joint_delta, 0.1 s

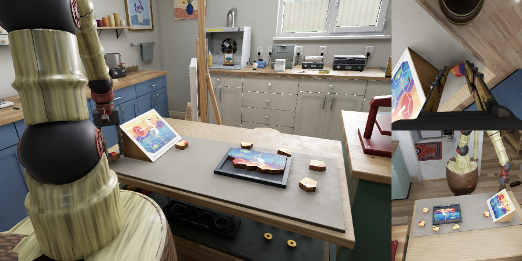R joints -19 13 36 96 0 35 -6, 526 169 915, 0 0 -100, -43 90 -1, 44. Torso joints 244. Base. Camera -326 -277 1359, 92 11 -38, 11 -99 -3

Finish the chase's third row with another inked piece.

R542452501543499505609492 B500500500
